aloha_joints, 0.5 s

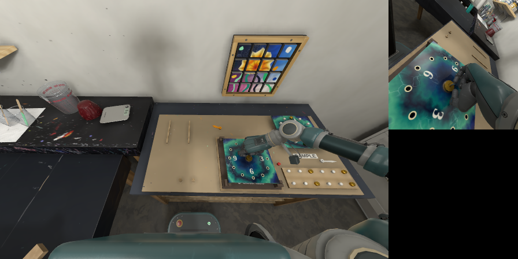R joints 74 78 -103 107 119 -49 -80, 392 -257 858, 1 0 -100, 3 100 0, 5, tips 11 34 104, 18 65 108, 7 44 68, -10 41 62, -22 40 55. Torso joints 729. Base. Head 0 54. Camera 129 -3 1440, 58 0 -81, 0 -100 0
[1.286, 1.364, -1.790, 1.863, 2.071, -0.849, -1.399, 0.05, 0.011, 0.034, 0.104, 0.018, 0.065, 0.108, 0.007, 0.044, 0.068, -0.010, 0.041, 0.062, -0.022, 0.040, 0.055, 0.729, 0.000, 0.000, 0.000, 0.002, 0.942]

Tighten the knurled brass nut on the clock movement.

[1.276, 1.356, -1.791, 1.853, 2.080, -0.879, -1.442, 0.25, 0.016, 0.020, 0.107, 0.016, 0.074, 0.108, 0.007, 0.044, 0.074, -0.010, 0.041, 0.066, -0.021, 0.039, 0.059, 0.729, -0.001, 0.000, -0.002, 0.001, 0.941]
